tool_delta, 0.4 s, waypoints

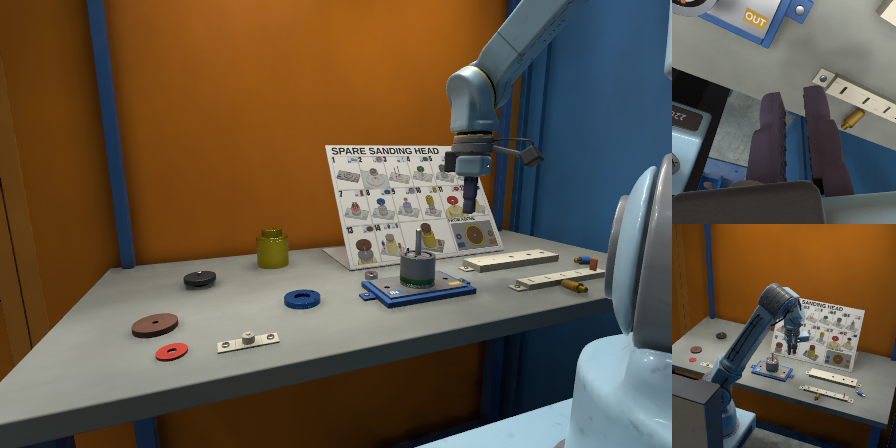R 231 81 591, -2 100 0, 52 1 86, 12. Camera 229, 0 18 98, 100 1 0

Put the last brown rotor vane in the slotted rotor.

R380601548498499549504
